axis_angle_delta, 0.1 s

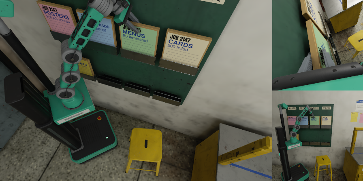R 569 -40 1496, 59 -22 -77, -68 -66 -33, 32. Camera 221 -720 2061, 24 47 -85, 90 -44 1

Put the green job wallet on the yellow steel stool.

position: 0.2 0.1 0.0; rotation: 0.82 -0.55 0.18 0.6; gripper: 0.0
